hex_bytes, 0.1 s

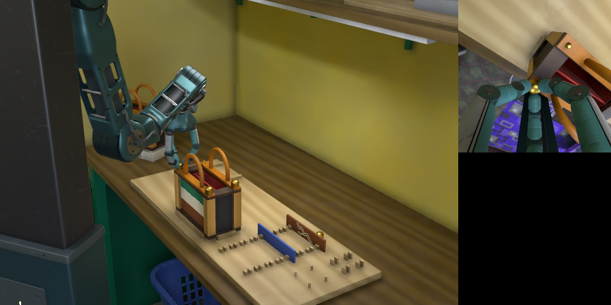R -137 643 1456, 1 100 0, 59 0 -81, 13, tips 0 -15 153, 13 7 152, -13 8 152. Base. Camera 813, 0 39 92, 100 1 0

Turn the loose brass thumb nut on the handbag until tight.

7FB8067E38067F1ACBEAE800800800800800800800800800800800800
